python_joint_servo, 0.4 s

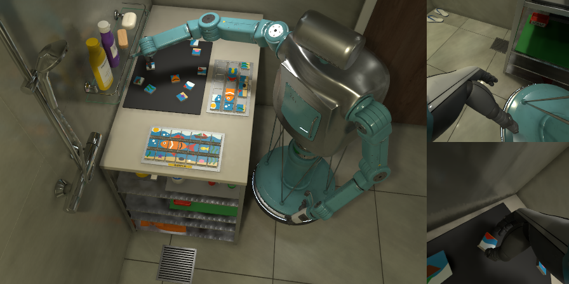R joints 71 64 -69 48 48 -87 105, 435 -712 844, 0 0 -100, -47 -88 0, 44, tips 15 17 124, 21 76 126, 5 76 125. L joints -8 18 -16 68 52 -36 1, 213 190 472, -42 -51 -75, -87 -3 50, 96, tips 15 12 123, 21 -106 124, 4 -106 125. Torso joints 262. Base. Camera 954 572 2219, -31 -44 -84, -82 57 0
right.servo_j([1.245, 1.123, -1.206, 0.837, 0.834, -1.514, 1.826])
right.gripper.move(0.044)
right.move_thumb(0.015, 0.017, 0.124)
right.move_index(0.021, 0.076, 0.126)
right.move_middle(0.005, 0.076, 0.125)
left.servo_j([-0.142, 0.307, -0.278, 1.179, 0.908, -0.636, 0.019])
left.gripper.move(0.096)
left.move_thumb(0.015, 0.012, 0.123)
left.move_index(0.021, -0.106, 0.124)
left.move_middle(0.004, -0.106, 0.125)
torso.move(0.262)
base.move(0.000, 0.000, 0.000)

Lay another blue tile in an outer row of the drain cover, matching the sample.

right.servo_j([1.241, 1.089, -1.263, 0.779, 0.865, -1.457, 1.839])
right.gripper.move(0.048)
right.move_thumb(0.015, 0.015, 0.124)
right.move_index(0.021, 0.078, 0.126)
right.move_middle(0.005, 0.078, 0.125)
left.servo_j([-0.141, 0.306, -0.278, 1.177, 0.909, -0.636, 0.018])
